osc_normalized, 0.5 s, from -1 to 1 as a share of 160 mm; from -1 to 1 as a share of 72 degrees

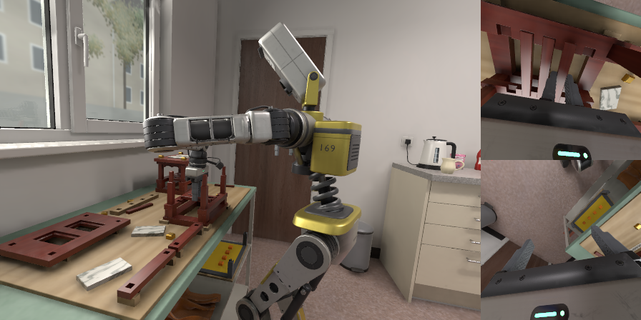R 300 -340 245, 0 0 -100, 20 98 0, 110. L 371 216 91, 2 0 -100, -42 91 0, 17. Base. Camera -289 789 357, 62 -78 -13, -78 -62 5

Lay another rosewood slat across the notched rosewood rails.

[0.000, 0.000, 0.000, 0.000, 0.000, 0.000, -1.00, 0.001, 0.001, 0.093, -0.001, 0.002, 0.001, 1.00, 0.000, 0.000, 0.000]
